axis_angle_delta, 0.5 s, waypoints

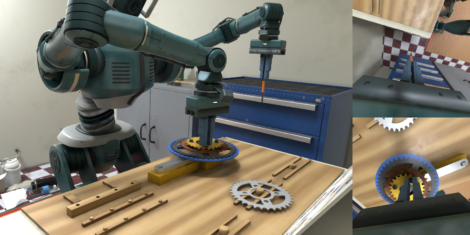R 440 -30 83, 0 0 -100, -21 -98 0, 9. L 408 345 233, 0 0 -100, -100 -3 0, 4. Base. Camera 875 -647 321, -64 73 -23, 75 67 4

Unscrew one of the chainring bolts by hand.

right position: 0.1 0.1 0.0; rotation: -0.01 0.00 1.00 69.4; gripper: 0.6
left position: 0.0 0.1 0.0; gripper: 0.0
base: 0.0 0.0 0.0
